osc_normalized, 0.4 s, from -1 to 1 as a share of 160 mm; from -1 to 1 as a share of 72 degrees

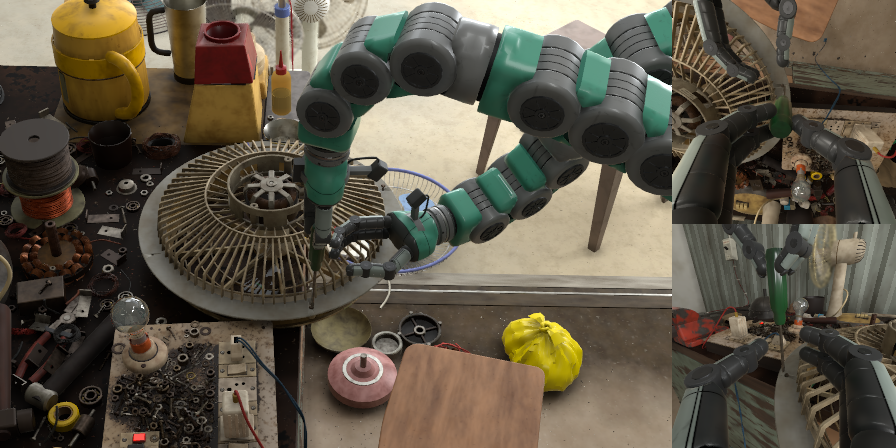R 759 205 143, 64 77 2, 77 -64 3, 31, tips 0 -25 145, 12 23 147, -12 23 147. L 786 253 226, 7 -2 -100, -41 91 -4, 12, tips 0 15 145, 12 -15 146, -12 -14 146. Camera 435 1195 1163, 24 -70 -67, -94 -35 3

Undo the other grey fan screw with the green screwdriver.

[0.038, 0.038, 0.001, 0.004, -0.007, -0.005, 0.51, 0.000, 0.000, 0.000, 0.000, 0.000, 0.000, 0.000, 0.000, 0.000, 0.004, 0.001, -0.004, 0.000, 0.000, 0.000, 1.00, 0.000, 0.000, 0.000, 0.000, 0.000, 0.000, 0.000, 0.006, -0.011]
